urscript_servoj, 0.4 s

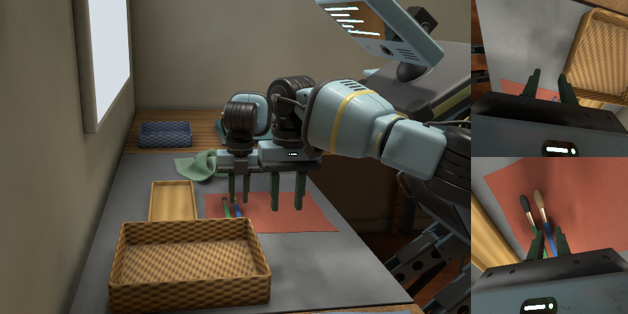R joints 119 8 -80 76 82 -97 -20, 565 -1 39, 0 0 -100, -100 6 0, 22. L joints 134 48 -85 105 99 -100 -32, 510 245 131, -1 1 -100, 100 0 -1, 36. Torso joints 285. Base. Camera 720 987 472, -14 -94 -31, -99 14 2
servoj([2.0765, 0.1423, -1.3997, 1.3217, 1.4379, -1.6971, -0.3507]) # right
rq_move(204) # right
servoj([2.3427, 0.8462, -1.4905, 1.8284, 1.7331, -1.7507, -0.5671]) # left
rq_move(172) # left
set_torso([0.285])
set_base([0.000, 0.000, 0.0000])

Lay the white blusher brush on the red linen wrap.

servoj([2.0751, 0.4332, -1.3662, 1.6777, 1.4959, -1.7427, 0.0868]) # right
rq_move(172) # right
servoj([2.3421, 0.8473, -1.4907, 1.8291, 1.7327, -1.7500, -0.5676]) # left
set_base([0.000, 0.000, -0.0001])
